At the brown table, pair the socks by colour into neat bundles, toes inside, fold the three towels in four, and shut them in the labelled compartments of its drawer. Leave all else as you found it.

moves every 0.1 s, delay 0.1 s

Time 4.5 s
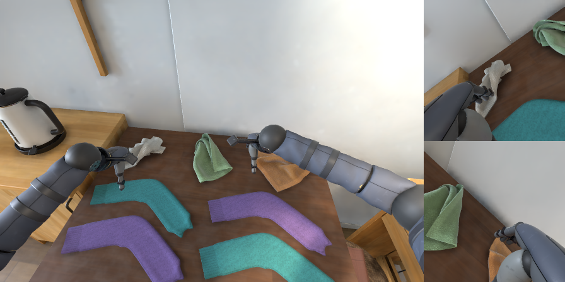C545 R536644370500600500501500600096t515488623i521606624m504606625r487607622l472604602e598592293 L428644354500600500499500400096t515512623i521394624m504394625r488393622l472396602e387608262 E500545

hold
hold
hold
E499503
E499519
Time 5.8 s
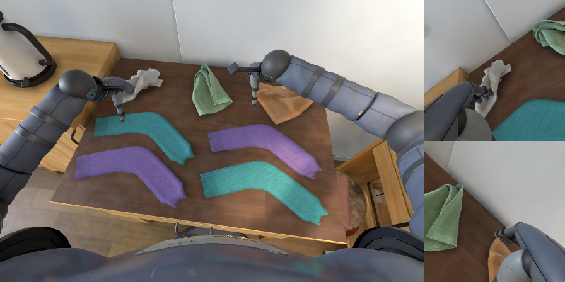C562 R535638374500600500500500600096t515488623i521606624m504606625r487607622l472604602e598587297 L428639358500600500500500400096t515512623i521394624m504394625r488393622l472396602e387603265 E500562

hold
hold
R504500494500498500500t500505501i500496501m500495500r500495500l500497502 L506499498500503500500t500495501i500504501m500505500r500505500l500503502
R509500487500495500500t500512501i500488501m500488500r500488500l500491505 L512499496500507500500t500489501i500512501m500512500r500512500l500509505
R514500480500493500500t500512501i500486501m500488500r500488500 L519499494500512500500t500488501i500514501m500512500r500512500
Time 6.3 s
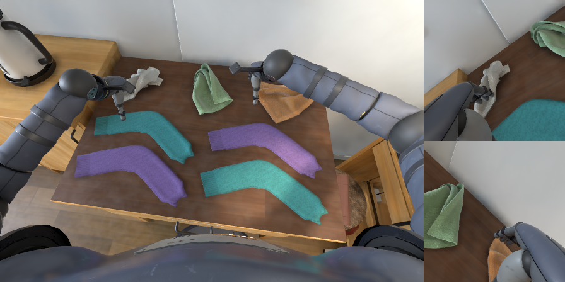C562 R537638372500600500498500600096t515491624i521602625m504603625r488603622l472602603e599586296 L430638357500600500496500400096t515509624i521398625m504397625r488397622l472398603e387603265 E500562

R518500476500491500500t500512500i500489500m500488500r500488500l501491504 L524500493500515500500t500487500i500511500m500512500r500512500l501509504
R519500474500490500500t500512500i500489500m500488500r500488500l501490503 L526500493500516500500t500488500i500511500m500512500r500512500l501510503
R519500474500490500500t500512500i500489500m500488500r500488500l500490502 L526500493500516500500t500488500i500511500m500512500r500512500l500511502
R518501475499490501500t500511500i500489500m500488500r500489500l500488501 L526501493500516500500t500489500i500511500m500511500r500511500l500512501
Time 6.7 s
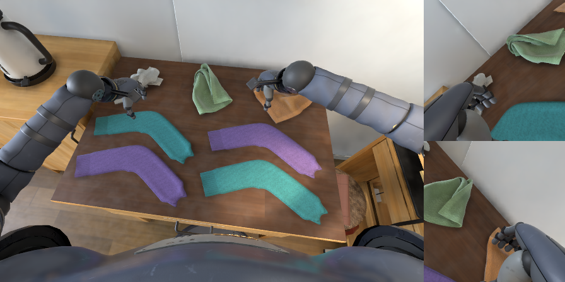C562 R544639362501600501484500599063t515508624i521585626m504586625r488586622l473589609e610585288 L440638355500600500474500404063t515492624i521415626m504414625r488414622l473411609e387603266 E500562

R518501475499490501500t500508500i500498500m500498500r500495500l500495500 L527501493500516499500t500492500i500502500m500501500r500505500l500505500
R518501475500490500500t500501500i500498500m500498500r500498500 L528500492500516499500t499500500i500502500m500502500r500502500
R518501475500490500500t500502500i500496500m500498500r500498500l500499500 L529501492500516500500t500498500i500504500m500502500r500502500l500501500
R517502475500490500500t501513498i500490499m500494499l500498500 L530502492500516500500t501487498i500510499m500506499
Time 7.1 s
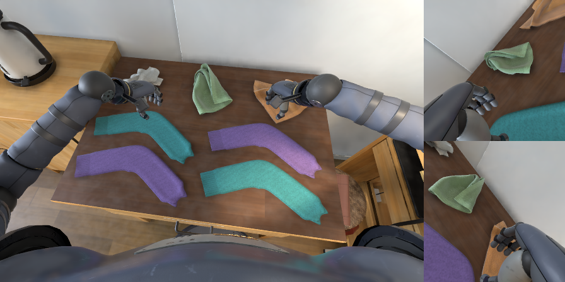C562 R552639350500600501469500595049t515516625i521579626m504580625r488579622l473581609e621580277 L452639351500600500451500413049t515485625i521421626m504420625r488421622l473419609e389603269 E500562

R517502476500490500500t500503500i500498500m500499500r500499500 L530502492500516500500t500497500i500502500m500501500
R517502476499491500500t500497500i500503500m500500501 L531502492500516500500t500503500i500497500m500501500
R518503476499491500500m500501500 L532502492500516500500
R517503476500490500500i500502500 L533503491500516499500t500503500i500498500
